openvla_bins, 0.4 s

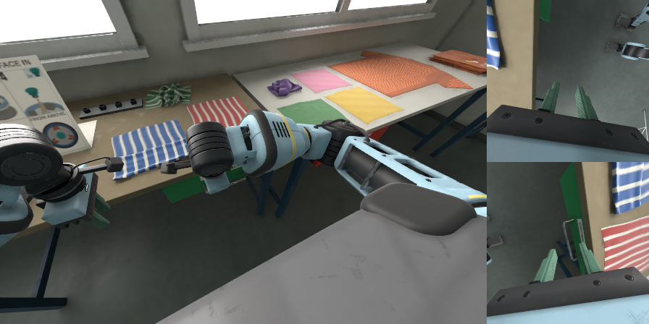R -89 46 467, -16 33 93, -38 -89 25, 43. L -337 127 389, -8 66 74, 41 70 -58, 32. Base. Head -25 50. Camera 1233, 0 -64 -77

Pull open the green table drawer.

146 147 148 165 116 138 102 128 128 128 128 128 128 74 128 128 128 128 128
